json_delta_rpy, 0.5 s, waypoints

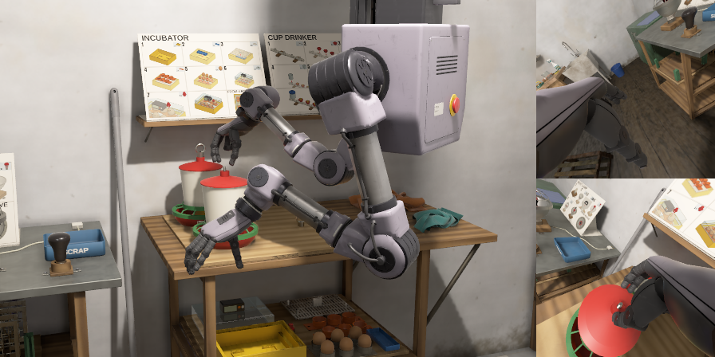R 651 -206 270, 6 20 -98, 99 -12 4, 46, tips 15 16 124, 23 78 126, 5 77 125, -11 40 64, -27 37 59. L 350 226 125, 12 1 -99, -62 -78 -8, 96, tips 15 12 123, 26 -105 124, 5 -106 125, -16 -106 122, -40 -102 103. Base. Camera -566 1372 641, 54 -81 -21, -83 -56 0

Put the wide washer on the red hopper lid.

{"right": {"position": {"x": 0.0, "y": 0.0, "z": 2.0}, "rotation": {"roll": 0.0, "pitch": 0.1, "yaw": 0.0}, "grip": 0.58, "thumb": {"thumb_x": 0.0, "thumb_y": -16.3, "thumb_z": 1.0}, "index": {"index_x": 2.0, "index_y": 18.2, "index_z": 1.0}, "middle": {"middle_x": 0.0, "middle_y": -25.1, "middle_z": -20.0}, "ring": {"ring_x": -0.2, "ring_y": -0.1, "ring_z": 1.6}, "little": {"little_x": -0.3, "little_y": 0.1, "little_z": 0.7}}, "left": {"position": {"x": -0.1, "y": -0.1, "z": 0.0}}, "base": {"forward": 0.0, "left": 0.1, "turn_left": 0.0}}
